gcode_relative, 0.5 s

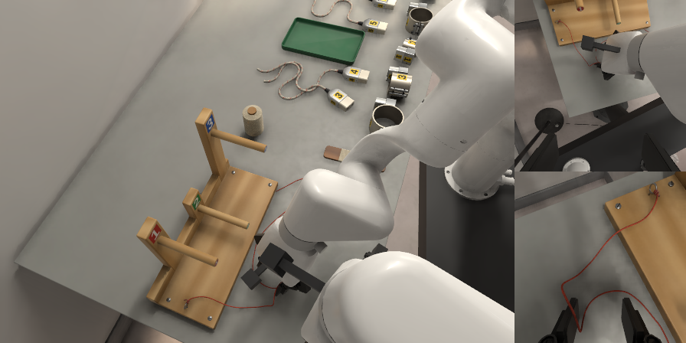R 479 19 43, 27 31 -91, 80 -59 4, 50. L 372 112 297, 7 -17 -98, -41 -90 13, 89. Camera 413 217 816, 17 -48 -86, -97 -21 -7

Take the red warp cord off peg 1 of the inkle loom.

T1 G91 G1 X-14.5 Y-19.0 Z33.9 A-2.0 B-0.9 C-0.9 S79.6
